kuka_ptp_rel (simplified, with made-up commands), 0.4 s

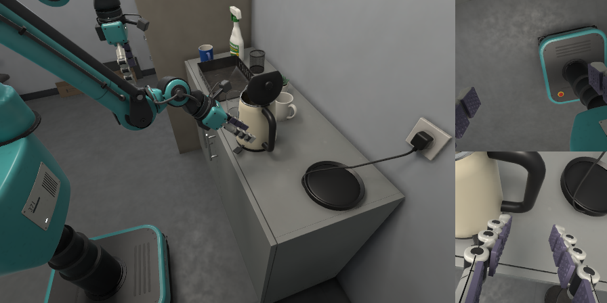R joints -21 48 149 -19 48 23, 708 15 169, 71 1 -71, 7 -100 6, 46. L joints 10 4 128 0 90 -10, 409 248 294, 0 0 -100, 0 -100 0, 116. Torso joints 252. Camera 546 -504 657, 13 68 -72, 97 -25 -6

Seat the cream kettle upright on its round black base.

R: PTP_REL {A1 1.46, A2 9.65, A3 -4.19, A4 1.26, A5 -0.44, A6 -1.88}
L: PTP_REL {A1 -0.01, A2 0.08, A3 0.02, A4 0.00, A5 0.02, A6 0.01}
